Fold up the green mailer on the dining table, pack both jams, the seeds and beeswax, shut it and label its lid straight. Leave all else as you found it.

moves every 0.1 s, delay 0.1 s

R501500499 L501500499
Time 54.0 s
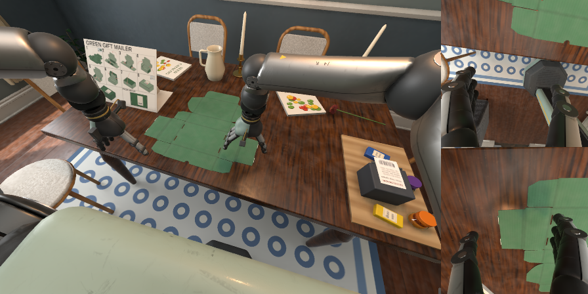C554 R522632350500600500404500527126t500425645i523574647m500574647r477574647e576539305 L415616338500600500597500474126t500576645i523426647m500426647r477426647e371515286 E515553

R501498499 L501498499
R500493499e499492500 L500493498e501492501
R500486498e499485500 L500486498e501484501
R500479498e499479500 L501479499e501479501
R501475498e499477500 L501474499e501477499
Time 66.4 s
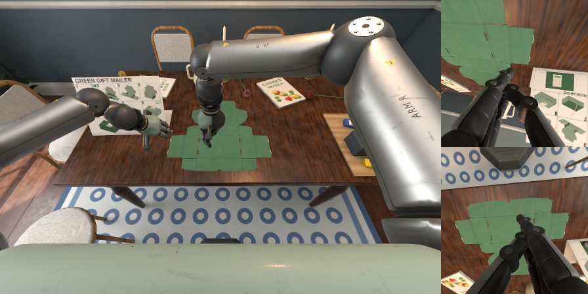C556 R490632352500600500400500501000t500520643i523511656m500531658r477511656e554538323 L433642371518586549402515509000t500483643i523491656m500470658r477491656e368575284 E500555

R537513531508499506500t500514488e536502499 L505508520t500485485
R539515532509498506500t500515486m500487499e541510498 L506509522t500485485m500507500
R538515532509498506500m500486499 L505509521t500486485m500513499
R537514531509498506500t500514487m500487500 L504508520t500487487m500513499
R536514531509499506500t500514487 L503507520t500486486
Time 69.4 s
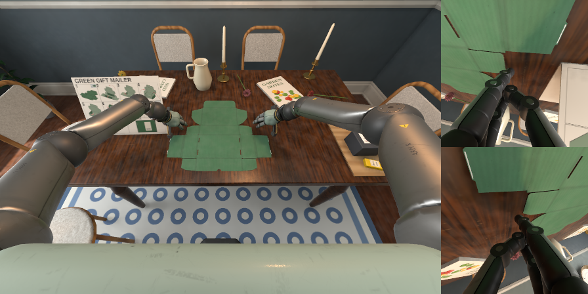C556 R554673411465581547406470482000t500522638i523509656m500531657r477509656e593573314 L439672409517586549401515507000t500478637i523491656m500469657r477491656e400588307 E500555

Rt500510491m500490500 Lt500492493
Rt500508492m500489499 L500500499t500491492
R500500498t500510490m500490500 L499500499t500488489m500516499
Rt500509492m500489499 Lt500492492m500512500
Rt500511491m500489499 Lt500492492m500513499
Rt500510491m500489499 Lt500491492m500514499
Rt500508493m500489499 Lm500514498
R500502499t500509492m500490499 L500502499
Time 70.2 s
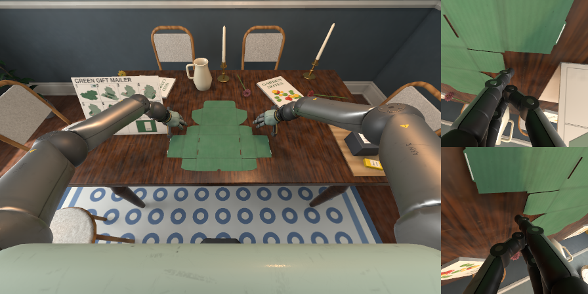C556 R554673411465581547406470482000t500522637i523509656m500531657r477509656e593573314 L438672409517586549401515507000t500478637i523491656m500469657r477491656e400588307 E500555

R500504499t500508493m500488498 L500504499t500491493m500514498
R500506498t500509493m500490498 L501506498t500490492m500512498
R500506498t500508493m500487498 L501506498t500492493m500515498
R500506498t500510492m500489499 L501506498m500512499
R500505499t500508493m500491500 L500505499t500492493m500512500
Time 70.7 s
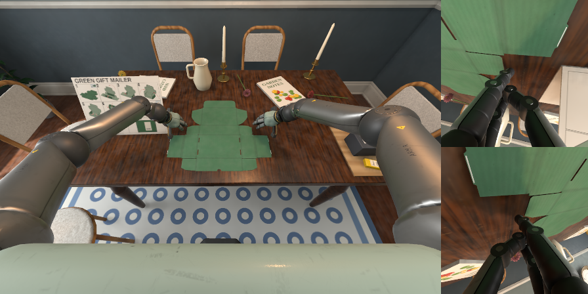C556 R554675411465581547406470482000t500523637i523509656m500531656r477509656e592575313 L438675409517586549401515507000t500477637i523491656m500469656r477491656e401589307 E500555

R500506499t500509492 L500506499t500489490
R500506499m500490500 L500506499t500492493m500514499
R500506498t500507493 L500506498m500514499
R500505499 L500505498t500492493m500515498
R500505499501500500500t500509492 L500506498t500493494m500513498
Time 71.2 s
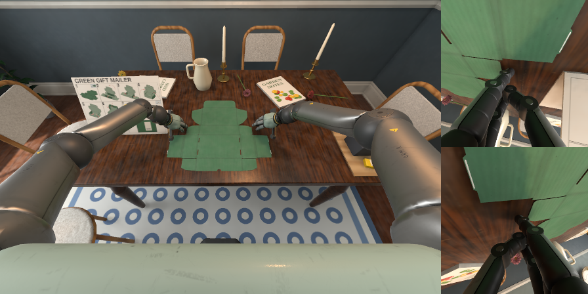C556 R554678411465581547406470482000t500524637i523509656m500533657r477509656e590577314 L439678409517586549401515507000t500477637i523491656m500468657r477491656e402591307 E500555

R500498499500500500500t500509493 L500500499t500492493m500515498
Lt500491492m500516498
Rt500508494m500488499 Lt500489490m500512499
Rt500507494m500489499 Lt500492493m500512500
R500500498t500508493m500488498
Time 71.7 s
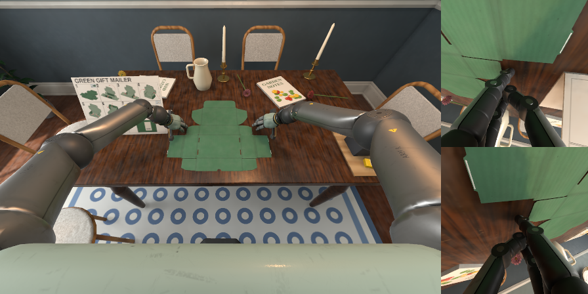C556 R554679411465581547406470482000t500524637i523509656m500532657r477509656e590577314 L439678409517586549401515507000t500476636i523491655m500468656r477491656e402591307 E500555

Rt500507493m500490499 Lt500492493m500514499
R499500498501500500500t500508492m500488499 L500500498t500493494
R495500496t500506494m500490500 L502501496m500516498
R493500494t500506494 L504501495t500492493m500514498
R492500493t500508493 L505501495500501500500m500516497
R494501494501500499500t500507494m500488499 L504502495m500513498
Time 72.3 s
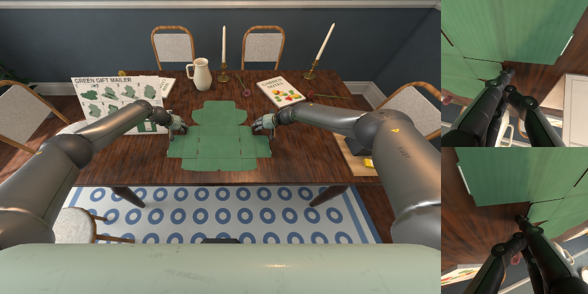C556 R552679410465581547406470482000t500524637i523509656m500533656r477509656e591577313 L440678408517586549401515507000t500476637i523491655m500469656r477491656e402591307 E500555

R496501496m500490499 L502502497t500493494m500513499
Rt500509493 Lt500492493
Rm500488498 Lm500513500
Rt500507494m500489499 Lt500490490
R499501498t500507493 L502502497t500493493i500498500m500518498
R496502494499500501500t500508493m500490500 L505502493t500492493m500514499
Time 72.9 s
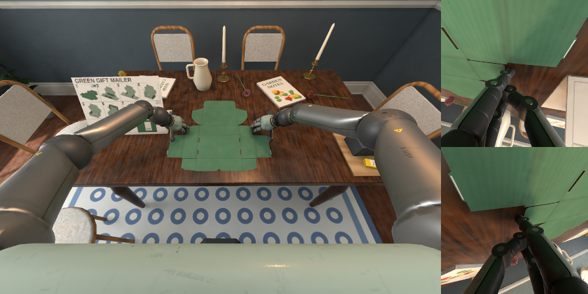C556 R550679409466581548406471482000t500525637i523509656m500532656r477509656e592577313 L441678408517586549401515508000t500476636i523492655m500467657r477491656e401591307 E500555

R494503490t500506494 L506503489m500517498
R495502488 L505503487t500493495m500516497
R497502485t500508493m500487499 L503503484i500498501m500513498
R499502480t500506494m500489499 L502503479t500493493i500498501m500513499
R499502476 L501503475t500492492i500497501
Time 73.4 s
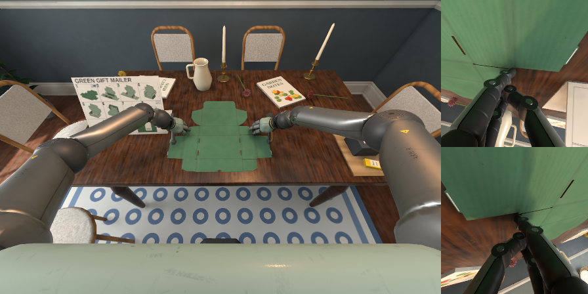C556 R548679404465581547406470482000t500524636i523508655m500533656r477509656e595576312 L443678403517586549401515508000t500476637i523493655m500469656r477491656e398592304 E500555

R500502473t500508493i500502500 L500503473i500495501m500513500
R500502472i500503500 L500503471t500492493i500494501m500518498
R500503471t500506495e516495490 L501503470t500490491m500514499
R500503472t500507494e514495491 L501503471t500493494i500495501m500517498
R500502471t500508494i500504501e514496491 L500503471t500492494i500496501m500513499
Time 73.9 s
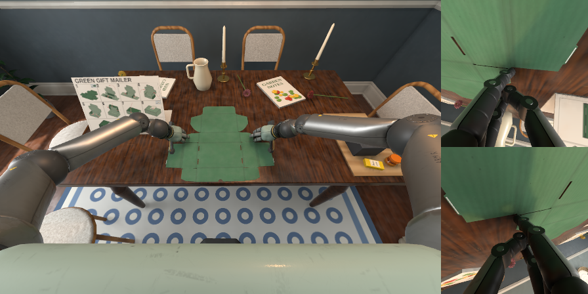C556 R548679391465581548406470482000t500524636i523507654m500533656r477509656e605574306 L443678389517586549401515508000t500476636i523492655m500468656r477491656e388594296 E500555

R500502471t500506495e514497490 L500503471i500497501m500514498
R500502471t500506494i500503501e513498490 L500502471500500500500t500490491m500517497
R500502472t500508493e512498490 L501502472t500493495i500497501m500513498
R500502473e511498490 L501502473t500493494i500496501
R500502474t500506494i500501501 L501502474m500513499
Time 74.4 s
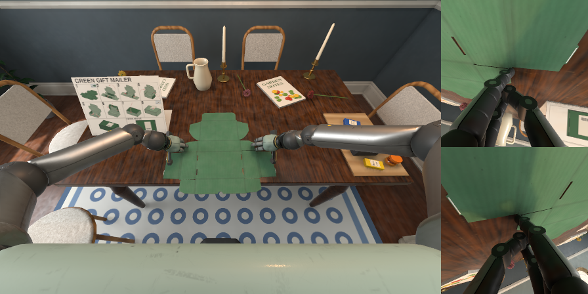C556 R548679376465581547406470482000t500524636i523509655m500533656r477509656e614572300 L443678374517586549401515508000t500475636i523491655m500468656r477491656e380593288 E500555

R500502476t500508493 L501502476t500494494
R500503477t500506495i500502501 L501502477m500514500
R500503478i500504501 L501502478
R500503481t500508494i500501500 L500502481t500493494m500514499
R499502489t500506495 L501502489t500493494
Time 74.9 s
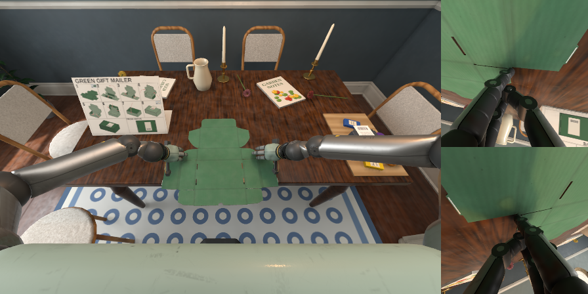C556 R548679364465581547406470482000t500524637i523508656m500533656r477509656e620572294 L443678362517586549401515508000t500476636i523491655m500467656r477491656e374593282 E500555

Rt500506494 Lt500493494
Rt500508492i500504501m500489500 Lt500492494m500517497
Rt500506494i500505501 Lt500494495m500514498
R500497500 L500496500t500493495
R500485503500500501500t500508493i500505501m500487499 L500481502500499499500t500492493m500513499
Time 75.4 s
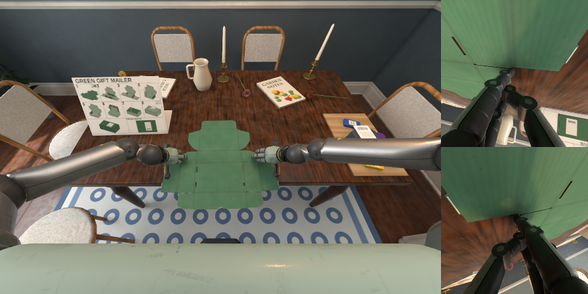C556 R548679361465581547406470482000t500525636i523508655m500534657r477509656e620572293 L443678360517586548401515508000t500475636i523491655m500468656r477491656e373593281 E500555

R502475506500500503500t500510491i500505501m500489499e506486497 L501471500500497497500t500494495i500499500
R506476505498501507500t500507494i500499500e509486493 L506476490499494493500i500502500
R508481503497502511500t500507494m500488498e511490489 L510486481499492490500t500495495i500503499m500514500
R510487502496502513500t500507494i500497499m500489499e511496487 L512493477499490488500t500495494e491496488
R511489501496501513500t500506495 L513495476499489487500
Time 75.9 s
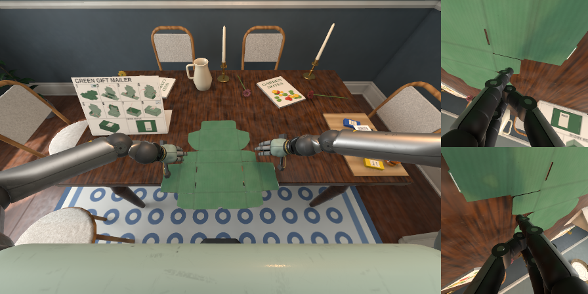C556 R551668364456578545410458485000t500525636i523511656m500533656r477509656e625566289 L447667355522584549404527498000t500475636i523490656m500467656r477491656e370589278 E500555

R511490501497501513500t500507494 L513496476498489487500t500494494m500517498
R510490501497502514500m500489499 L512497476498490487500m500514498
R510490501496502514500t500509492 L512497477499490488500t500491493m500516498
R510490501496502513500t500507494 L513497475499490487500t500491494m500516497
R510490501497502513500t500507495 L513497476499490487500t500493495m500512498
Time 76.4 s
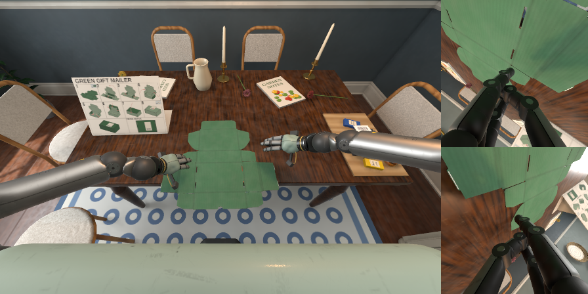C556 R556662365439567542424436492000t500525636i523509655m500533656r477509656e630566282 L454665342531579553415548478000t500476636i523491655m500469656r477491656e365589270 E500555

R508492501497501511500t500506496 L510497479499491489500
R504496500499500506500t500506495 L506499489t500492493m500513499
Lt500494495
R500501499500500500500t500505495 L499501500500500500500t500494494
Rt500506494 Lt500494494
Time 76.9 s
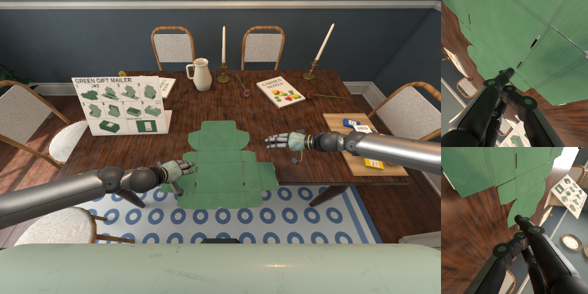C556 R559659365431560541433426495000t500526636i523509655m500534656r477509656e631567279 L458664336535576555424558469000t500475636i523491655m500467656r477491656e363590264 E500555

Rm500488500
Rt500500498i500502500m500490500r500502500
Rt500487508i500516502m500503501r500515502 L500501499t500493495
Rt500455519i500535501m500524498r500537500 Lt500494495
Rt500423516i500554495m500540492r500555494 L500501499
Rt500405500i500550490m500539490r500552490 Lt500493494
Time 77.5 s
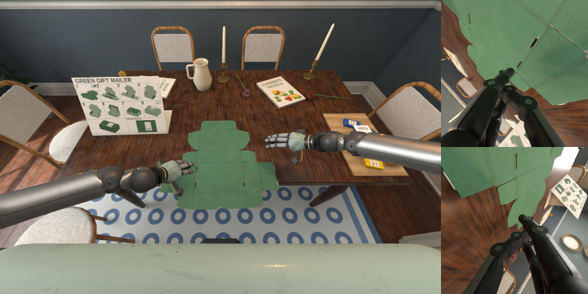C556 R559659365431560540432426495006t500515643i523522657m500538657r477522657e631567279 L458664336535576555424558469000t500475636i523491655m500467656r477491656e363590264 E500555

Rt500427491m500525492r500535490 Lt500494496m500514498
Rt500456488i500519493m500513495r500518493
Rt500481493 Lt500493495
Rm500500499 Lt500493494
R500500500500500501500t500501500i500499500m500496500r500498500 L502502496500499499500m500514499
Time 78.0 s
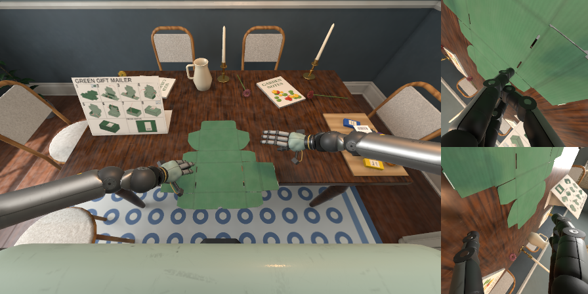C556 R559659365431560540432426495126t500424645i523573647m500578647r477573647e631567279 L458663336535576555424558469000t500475636i523491655m500467655r477491656e363590264 E500555

R500500501499501505500t500507501i500494500m500492500r500494500 L508504489500496495500t500494494
R501499501498501507500t500510500i500491499m500491499r500491500 L513505484499494493500m500514500
R503499500497501508500t500510499i500490499m500491499r500490499 L514506481499493492500
R503499501498501508500t500508499i500491499m500491499r500490499 L515506481499493492500
R502499501498501508500t500508499i500490499m500490499r500489499 L515506481499493492500m500519497
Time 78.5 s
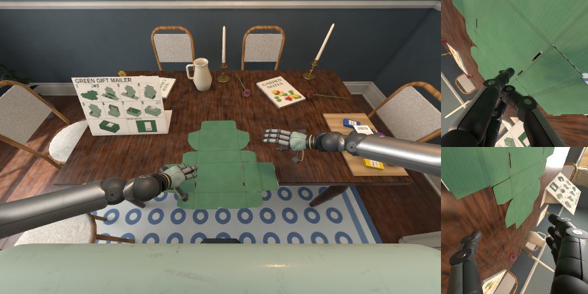C556 R559658366426555540439420498116t500432646i523564647m500566647r477564647e631569279 L463665330538573557433564463000t500475636i523491655m500466656r477491656e364593261 E500555

R502499501498501509500t500507500i500490500m500489500r500489500 L515506481500493492500m500515498
R502499502498501509500t500507500i500489500m500488500r500489500 L514507482500494492500m500518497
R502499501498501508500t500507499i500489500m500488500r500489500 L514507481499494492500t500491491m500513499
R501499501498501508500t500508499i500488500m500488500r500488500 L514506482499493492500t500494494e508515491
R501499501498501508500t500508499i500489500m500488500r500495500 L515506481500493491500t500494494m500514500e510517491
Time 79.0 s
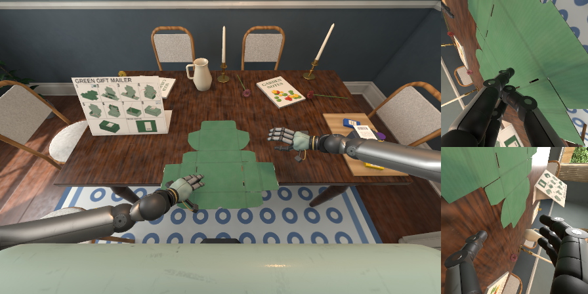C556 R560657367419545539453412503090t500442645i523549647m500550646r477548646e630573279 L471668320541568560448572454000t500475636i523491655m500468656r477491656e368602255 E500555

R502499501498501508500t500509500i500495500m500495500r500495500 L514506482500493492500e511518488
R502499501498502508500t500510500i500496500m500495500r500496500 L514506482499493492500m500514499
R502499501498502508500t500511500 L515506482499493492500
R501500501498501508500t500501500m500498500r500499500 L514507482499493493500t500492494m500515498
R500502501498501508500t500509500i500493500m500493500r500494500 L512508484500494493500m500518497
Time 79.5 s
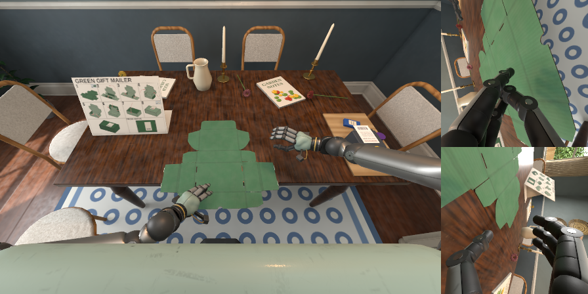C556 R561656368414533540467406508068t500454645i523540646m500539646r477540646e628579279 L479671311543563565466578447000t500476636i523491655m500468656r477491656e374611248 E500555

R497506502498501506500t500502500i500499500m500499500r500499500 L510510487500495494500t500494495m500514498
R494510503499500504500t500505500 L506514491500497496500t500493494
R491514504500500502500 L504516494500498498500
R490517504 L501518497m500514499
R489517504 L500517499
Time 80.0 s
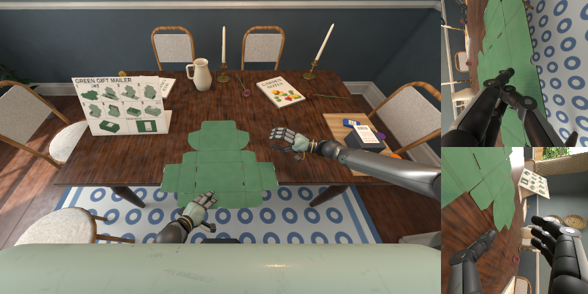C556 R559660370412526539476403511061t500459645i523537646m500537646r477538646e624586281 L484677305543559568477580444000t500475636i523491655m500468656r477491656e380618242 E500555

R489512505501500501500 L499513499m500514500
R489509504501500503500 L499511499
R490506504501501503500 L500509499m500514499
R491506504501501502500 L500508499t500494494m500518497
R491506504502500502500 L500509499
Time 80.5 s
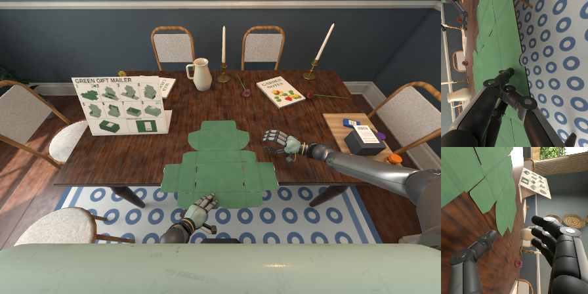C556 R554666373411522540480403510060t500460645i523538646m500537646r477538646e618594284 L484684305543559568478580445000t500475636i523491655m500467657r477491656e382620242 E500555

R491507504502500502500 L500509499t500494495m500514498
R490506505501500503500 L500508499m500513499
R492505504 L499508499t500493494
R495503501501500501500 Lt500494494m500513500r500502499
Lt500494495r500503499
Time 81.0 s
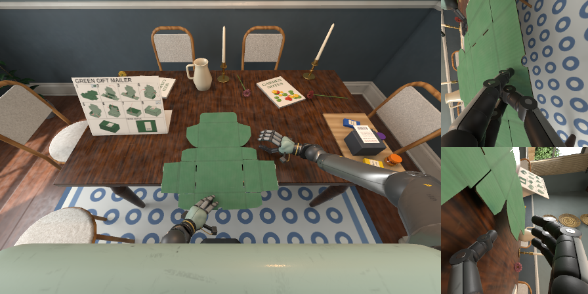C556 R549669375410518540484402508060t500460645i523538646m500537646r477538646e611600286 L484688305543559568477580445000t500475636i523491655m500467656r477489656e383621242 E500555

Lt500495495m500514499
hold
R495500501 Lt500493495m500515498r500504499
R483500506 Lm500517497
R472500510 Lt500492494m500513498
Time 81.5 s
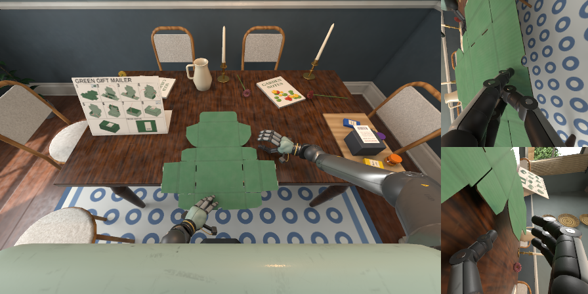C556 R548669376410517540484401507060t500460645i523538646m500537646r477538646e611601286 L484688305543559568477580445000t500476636i523491655m500468656r477489656e383621242 E500555

R468500511e485501515 Lt500494495m500513499r500504499
R468500511 Lt500494494r500504499
R469500511 Lt500495495r500505499
R469500511
R469500511
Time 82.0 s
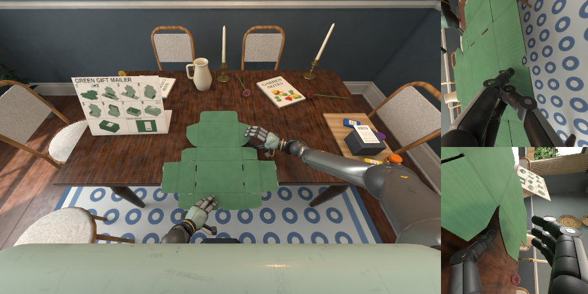C556 R532669382410517540484401507060t500460645i523538646m500538646r477538646e603602293 L484688305543559568477580445000t500475636i523491655m500467656r477491655e383621242 E500555

R473500510 L500497500
R486500505 L500487500e495495505
L500479502
L503477507t500494496r500499500
L507481517m500514498r500497501
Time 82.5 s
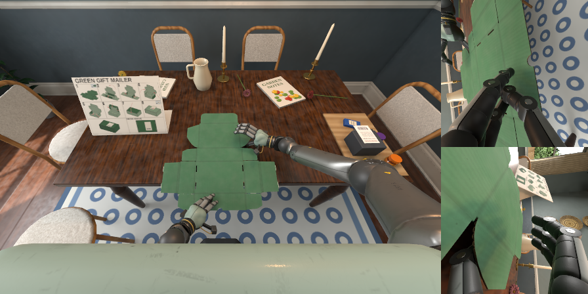C556 R522669386410517540484401507060t500460645i523538646m500538646r477538646e596603296 L484683305543559568477580444000t500475636i523491655m500467656r477494655e382619243 E500555

L511488532
Rt500501500 L515494544t500494495
L516497548t500495495m500514499
L515502544e514504531
R500500499 L510514529t500495495m500514500
